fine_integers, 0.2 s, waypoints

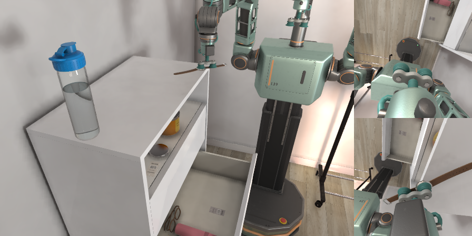R 493 -303 1386, 2 1 -100, 54 -84 1, 0. L 318 -10 1527, 0 0 -100, 0 -100 0, 40. Camera 1447 13 1794, -76 -36 -54, -41 91 -3
49317,-30349,138597,30165,8750,332,0,31786,-1021,152723,31404,5,36,4000

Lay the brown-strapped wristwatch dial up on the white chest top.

49438,-35820,138590,30326,8760,208,0,31780,-999,152719,31407,7,33,4000
